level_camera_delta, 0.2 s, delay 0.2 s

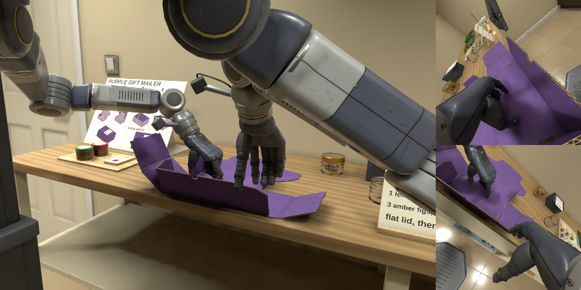R 65 218 606, -9 98 -18, 44 20 88, 96, tips 15 -9 124, 21 103 125, 4 104 125, -13 105 121, -28 103 103. L -28 311 837, 0 100 1, -90 -1 44, 36, tips 15 -16 125, 14 -89 126, 6 -45 63, -10 -42 56, -22 -41 52. Base. Camera 329, 0 23 97, 100 -2 0

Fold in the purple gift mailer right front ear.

R499525500500500500489t500507501i500495501m500495500r500493500l500495503 L494519502501500503514t500514500i501498500m500501506r500502506l501502504 B500500500
